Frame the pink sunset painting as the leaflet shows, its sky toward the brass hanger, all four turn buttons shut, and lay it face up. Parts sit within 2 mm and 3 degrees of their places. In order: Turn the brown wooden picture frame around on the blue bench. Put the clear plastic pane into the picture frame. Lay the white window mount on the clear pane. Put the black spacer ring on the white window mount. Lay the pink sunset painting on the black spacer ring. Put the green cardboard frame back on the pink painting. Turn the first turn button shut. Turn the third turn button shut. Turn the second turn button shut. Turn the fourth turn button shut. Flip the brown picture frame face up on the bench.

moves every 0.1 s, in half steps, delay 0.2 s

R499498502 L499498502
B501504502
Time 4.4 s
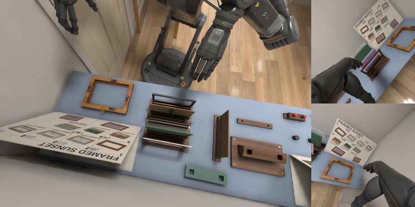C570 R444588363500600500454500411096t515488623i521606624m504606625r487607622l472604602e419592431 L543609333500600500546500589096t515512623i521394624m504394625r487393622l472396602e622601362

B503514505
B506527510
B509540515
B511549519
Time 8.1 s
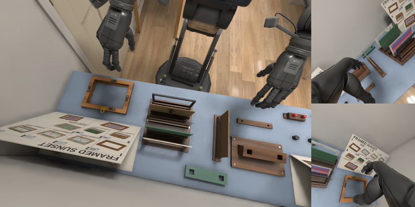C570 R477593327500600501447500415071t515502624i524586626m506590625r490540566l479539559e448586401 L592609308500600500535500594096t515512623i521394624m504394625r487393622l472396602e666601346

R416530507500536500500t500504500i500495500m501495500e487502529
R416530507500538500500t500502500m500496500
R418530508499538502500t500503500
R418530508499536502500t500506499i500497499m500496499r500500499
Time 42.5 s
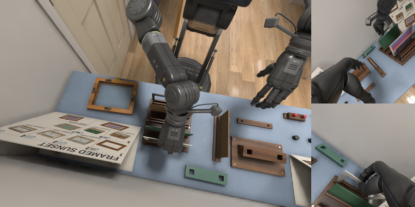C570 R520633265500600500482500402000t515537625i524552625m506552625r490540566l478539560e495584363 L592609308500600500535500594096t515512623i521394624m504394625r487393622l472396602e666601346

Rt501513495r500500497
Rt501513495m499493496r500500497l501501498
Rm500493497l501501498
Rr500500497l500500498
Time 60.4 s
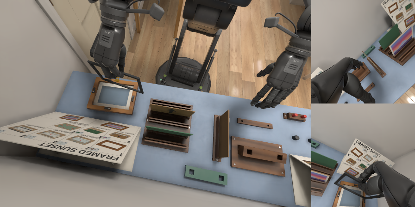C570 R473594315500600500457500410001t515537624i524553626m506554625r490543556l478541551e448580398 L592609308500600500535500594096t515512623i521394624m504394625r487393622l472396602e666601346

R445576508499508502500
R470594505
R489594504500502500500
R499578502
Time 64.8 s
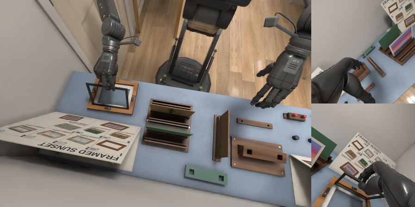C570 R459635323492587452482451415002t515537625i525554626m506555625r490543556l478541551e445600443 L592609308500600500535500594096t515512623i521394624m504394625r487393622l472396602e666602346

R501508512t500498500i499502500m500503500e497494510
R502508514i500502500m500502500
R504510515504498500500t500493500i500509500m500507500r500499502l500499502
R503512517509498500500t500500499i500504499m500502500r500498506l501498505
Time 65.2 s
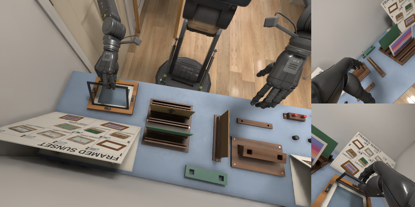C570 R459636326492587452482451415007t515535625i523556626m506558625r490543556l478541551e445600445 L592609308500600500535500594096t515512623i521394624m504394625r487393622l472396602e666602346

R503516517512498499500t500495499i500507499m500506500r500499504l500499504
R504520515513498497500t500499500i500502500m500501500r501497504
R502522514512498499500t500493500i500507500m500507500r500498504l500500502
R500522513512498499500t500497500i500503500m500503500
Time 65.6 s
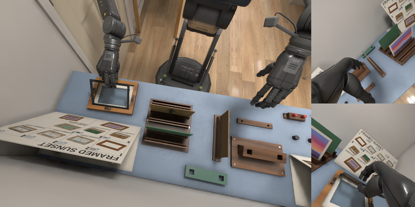C570 R459641330494591458483458411019t515530624i523564625m506564625r490541561l478540555e443597446 L592609308500600500535500594096t515512623i521394624m504394625r487393622l472396602e666602346

R502526510512496499500t500493500i500507500m500507500r500500502
R503526508512496499500t500498500i500502500m500502500r500501502l500500502
R502528505512498499500t500494500i500506500m500506500
R501528503512498499500t500498500i500502500m500502500
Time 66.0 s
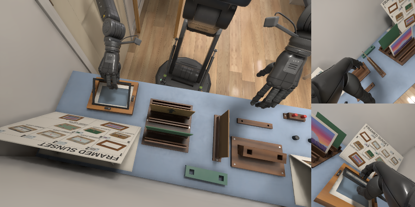C570 R460647333495594466485466407031t515524624i523570625m506570625r490539565l478540557e443596446 L592609308500600500535500594096t515512623i521394624m504394625r487393622l472396602e666602346

R502524501510498498500t500493500i500506500m500506500l501500501
R500520500507498499500t500498500i500502500m500502500
R501518498507498499500t500494500i500506500m500506500
R501514498l500499501
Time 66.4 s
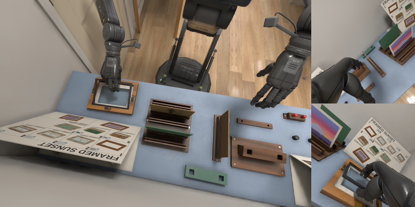C570 R460653333496596473486473405041t515519624i523575625m506575625r490540566l479540559e443596443 L592609308500600500535500594096t515512623i521394624m504394625r487393622l472396602e666602346

R500508500503500499500
R501502503
R502498505
R502498510
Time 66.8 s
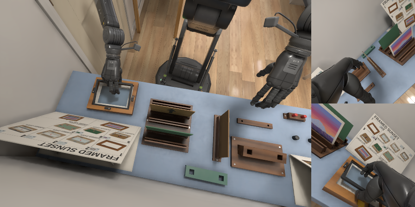C570 R460655333497597476486476404048t515515624i523579625m506579625r490540566l478539560e443597442 L592609308500600500535500594096t515512623i521394624m504394625r487393622l472396602e666602346

R502498510
R504498511
R503498513
R501498512
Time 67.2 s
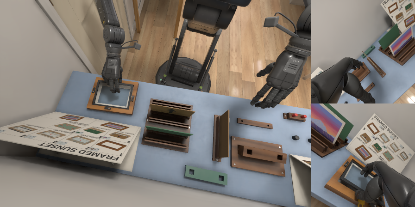C570 R460655335497597476486475404049t515515624i523579625m506579625r490540566l478539560e443596444 L592609308500600500535500594096t515512623i521394624m504394625r487393622l472396602e666602346

hold
hold
hold
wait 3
R500500500
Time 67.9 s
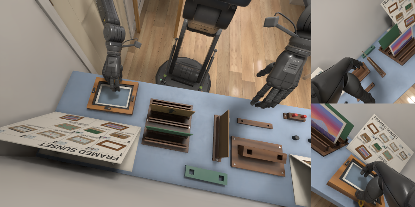C570 R460655337497597476486476404049t515515624i523579625m506579625r490540566l478539560e443596445 L592609308500600500535500594096t515512623i521394624m504394625r487393622l472396602e666602346

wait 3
R502476501502500501500
R504448500t500504500i500497500m500497500
R515426496503500499500t500510500i500492500m500492500
R530418493505500498500t500512500i500488500m500488500
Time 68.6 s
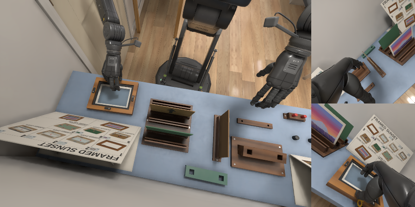C570 R461650337497597476486476404048t515516624i523578625m506578625r490540566l478539560e441593445 L592609308500600500535500594096t515512623i521394624m504394625r487393622l472396602e666602346

R551418488507502499500t501504500i500498500m500499500l501500499e493486465
R568424485509502500500i500499500m500499500
R575432480510500498500t500499500i500499500m500499500
R580438475510500498500t500505499i500495499m500495499
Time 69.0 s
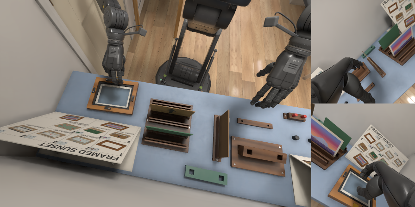C570 R469635335497598480485480403031t515525624i524571626m506571625r490540566l479539559e440590441 L592609309500600500535500594096t515512623i521394624m504394625r487393622l472396602e666601346

R581448467510502498500t500502500i500498500m500498500
R584460457510502498500t500501500i500499500
R585476447510502498500t500505499i500497500m500497500r500500499
R584490439510500498500t500501500i500499500m500499500r500500501
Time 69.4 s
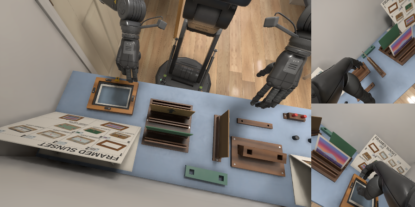C570 R488622328498599488484488402027t515526624i524568625m506568625r490540566l479539559e446596418 L592609308500600500535500594096t515512623i521394624m504394625r487393622l472396602e666601346

R581500438510500498500t500506499i500497499m500497499r500500499e557508395
R579504437509502500500t500499501i500501500m501500500r500500501l500500501e562500404
R577504436507502499500t500502500i500498500m500498500r500501500l500501500
R577504436507502499500t500497501i500501501m500501501r500500501
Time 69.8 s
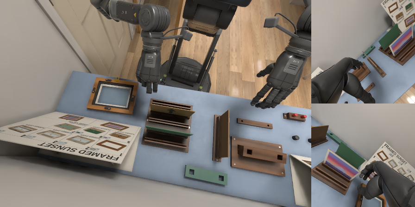C570 R505621316499600495484495401020t515530624i524565625m506566625r490540565l479539559e455598400 L592609308500600500535500594096t515512623i521394624m504394625r487393622l472396602e666602346

R569506443
R563504451i500501500m500501500
R547502465498500499500l500499501
R531500478
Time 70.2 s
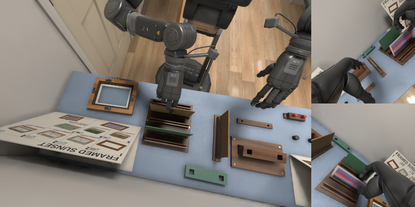C570 R523623301499600500482500402023t515528625i524566626m506566625r490540566l479540559e474598380 L592609308500600500535500594096t515512623i521394624m504394625r487393622l472396602e666601346

R514498489
R504498497
hold
hold
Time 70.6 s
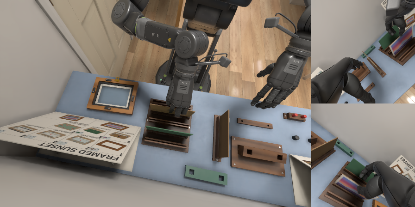C570 R527623298500600500482500402024t515527625i524566625m506566625r490540566l479539560e478597377 L592609308500600500535500594096t515512623i521394624m504394625r487393622l472396602e666601346

hold
hold
hold
R497496505
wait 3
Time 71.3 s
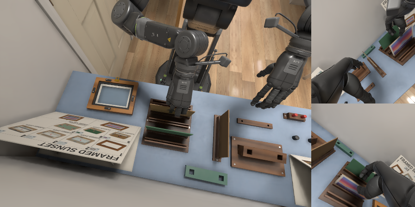C570 R527623298500600500482500402024t515527625i524566625m506566625r490540566l479539560e478597377 L592609308500600500535500594096t515512623i521394624m504394625r487393622l472396602e666601346

R496512503
R496526503
R496534503
R498532504e496510507
R498528504500498500500
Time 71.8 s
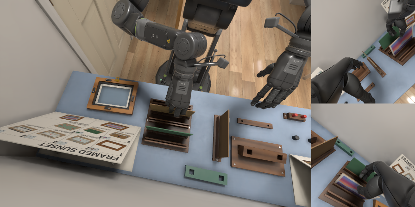C570 R527627298500600500482500402024t515527625i524566625m506566625r490540566l479539560e478600378 L592609308500600500535500594096t515512623i521394624m504394625r487393622l472396602e666601346

R498522504
R498512504
hold
hold
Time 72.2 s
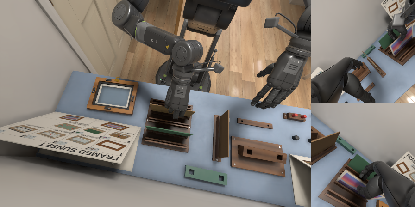C570 R527633298500600500483500401024t515527625i524566625m506566625r490540566l479539560e477601380 L592609308500600500535500594096t515512623i521394624m504394625r487393622l472396602e666602346

Rt500504500i500498500m500498500
Rt500506500i500495500m500495500
Rt500506500
Rt500505500i500495500m500495500
Rt500505500i500495500m500495500
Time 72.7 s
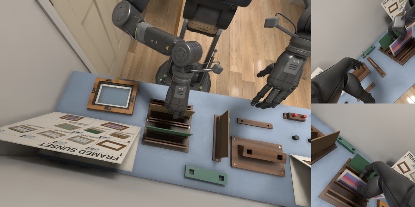C570 R527633298500600500483500401016t515532625i524563625m506563625r490540566l479539560e477601380 L592609308500600500535500594096t515512623i521394624m504394625r487393622l472396602e666602346

Rt500505500i500495500m500495500
Rt500505500i500495500m500495500
Rt500505500i500495500m500495500
Rt500505500i500495500m500495500
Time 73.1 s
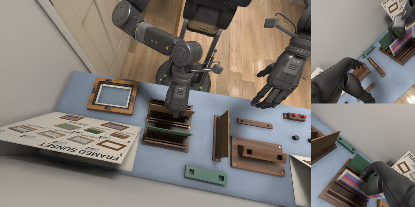C570 R527633298500600500483500401004t515538625i524557625m506557625r490540566l479539560e477601380 L592609308500600500535500594096t515512623i521394624m504394625r487393622l472396602e666602346

Rt500503499i500499500m500499500
Rt500509497i499497498m500498498r500500499l500501499
Rt501514494i498495497m500496496r500500497l501500497
Rt501516494i498493497m499493496l501500497
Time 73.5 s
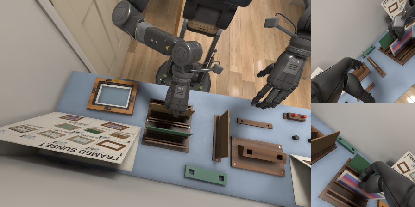C570 R527633298500600500483500401000t515539626i524554626m506554626r490540566l479539560e477601380 L592609308500600500535500594096t515512623i521394624m504394625r487393622l472396602e666602346

R499494502r500500497l501501497
R499474502i499492497r500500497l501500497
R499450502m500493497r500500497l501500498
R498432504r500500497l500500498
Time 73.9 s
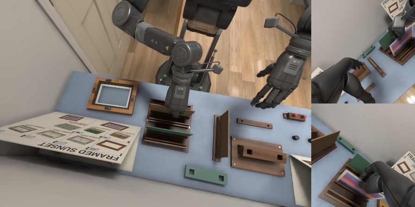C570 R527633298500600500483500401000t515541624i523555625m506555625r490540563l479539557e477601380 L592609308500600500535500594096t515512623i521394624m504394625r487393622l472396602e666602346

R494422504
R470422510501504498500r500501497l500500498
R445428517501506498500
R418454526500508500500t502514495r500501498l500501498e446478527
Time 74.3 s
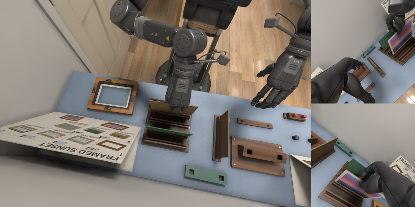C570 R526618299500600500483500401000t515541624i524554625m506555625r490540560l479540554e476594376 L592609308500600500535500594096t515512623i521394624m504394625r487393622l472396602e666602346

R402482531500510500500e437488545
R393492534500510500500r499501499
R394494532500510500500
R396496533500512500500r500501499l500501499
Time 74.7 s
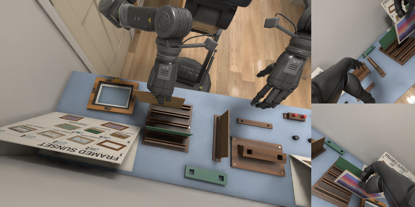C570 R510610303500600500477500403000t515541624i524554625m506555625r491541558l479540552e466592382 L592609308500600500535500594096t515512623i521394624m504394625r487393622l472396602e666602346

R396494533500512500500
R393492534502510501500
R394494532502510501500r499501499
R397508531500510500500
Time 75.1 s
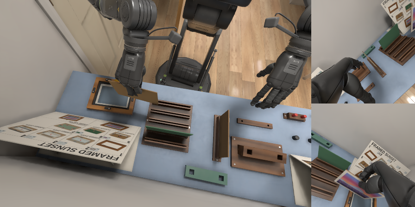C570 R484609310501600500468500405000t515541624i524554625m506554625r490542556l478541551e452591398 L592609308500600500535500594096t515512623i521394624m504394625r487393622l472396602e667601346

R404526530500510500500e469496563
R425550525500508500500e479506555
R452566516499506502500e490518542
R476562508
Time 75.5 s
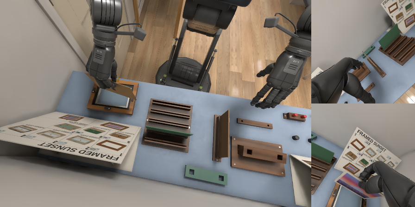C570 R462613317501600500461500408000t515541624i524554625m506554625r490542556l478542551e445590411 L592609308500600500535500594096t515512623i521394624m504394625r487393622l472396602e667601346

R492542503
R499520502
R502506501
hold
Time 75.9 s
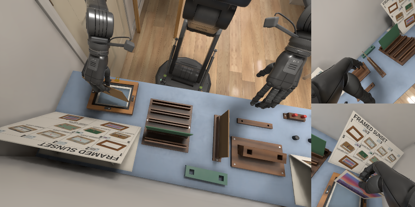C570 R457624318500600500460500409000t515541624i524554625m506554625r490542556l478542551e445593415 L592609308500600500535500594096t515512623i521394624m504394625r487393622l472396602e666602346

hold
hold
hold
R504498502
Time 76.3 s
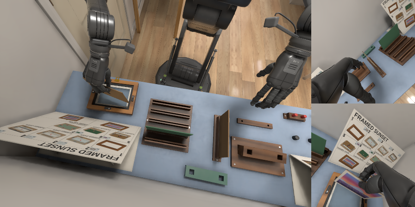C570 R457625318500600500460500409000t515541624i524554625m506554625r490542556l478542551e445594415 L592609308500600500535500594096t515512623i521394624m504394625r487393622l472396602e666602346

hold
hold
R502496501
hold
R502498501500502500500
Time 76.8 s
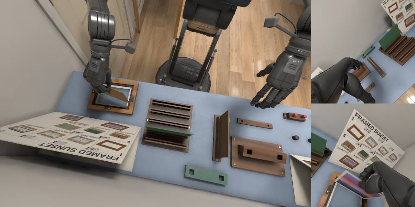C570 R457625318500600500460500409000t515541624i524554625m506554625r490542556l478542551e445594415 L592609308500600500535500594096t515512623i521394624m504394625r487393622l472396602e666602346

R501502503499508502500
R499504506497516505500
R501506507496520507500
R501508507495522506500
R500510504496518504500
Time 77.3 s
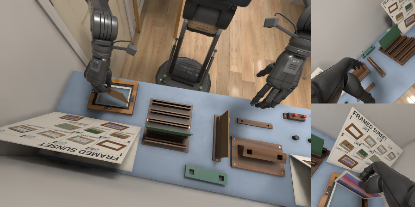C570 R457626318497600499452498412000t515541624i524554625m506554625r490542556l478542551e446595414 L592609308500600500535500594096t515512623i521394624m504394625r487393622l472396602e666602346

R499514502498510504500t503514494r500501500
R499514497501500503500
R499510493502492501500
R499504484500484500500
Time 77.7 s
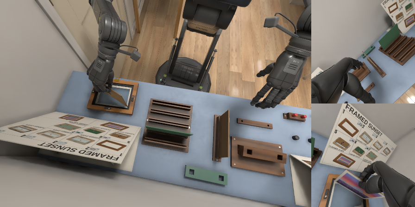C570 R457629319494600497443494418000t516541624i524554625m506554625r490543556l478542551e448598414 L592609308500600500535500594096t515512623i521394624m504394625r487393622l472396602e666602346

R500498478498476499500
R499498475497468501500
R497498474497466501500
R497498483493466501500
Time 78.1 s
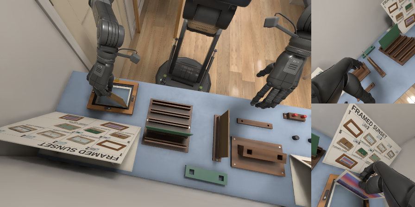C570 R457631315495600497453494412000t516541624i524554625m506554625r490543556l478542551e448597413 L592609308500600500535500594096t515512623i521394624m504394625r487393622l472396602e666602346

R499496493487466503500
R499500506482472504500
R500502518476480504500
R504506531470490505500
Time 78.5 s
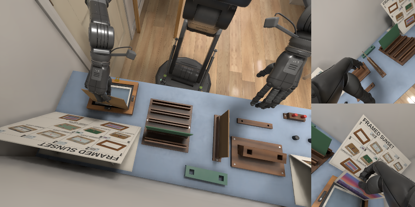C570 R456631311494599488480487403000t516541624i524554625m506554625r490543556l478542551e445596418 L592609308500600500535500594096t515512623i521394624m504394625r487393622l472396602e666602346

R507508539466498505500
R508510542467502504500
R505512538470502503500
R505512530477502502500e509516554
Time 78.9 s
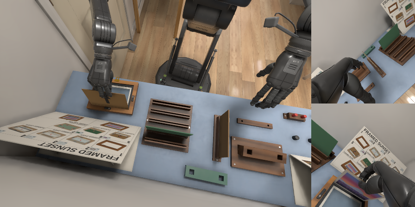C570 R457632316492595469487468406000t516541624i524554625m506554625r490543556l478542551e444598430 L592609308500600500535500594096t515512623i521394624m504394625r487393622l472396602e666602346

R504508520486502502500t502511497i498494498m499495497
R502508514493500501500t501504499i499498499m500498499
R502506514t500499500i500501500m500501500
R503504513i501502500m500502500
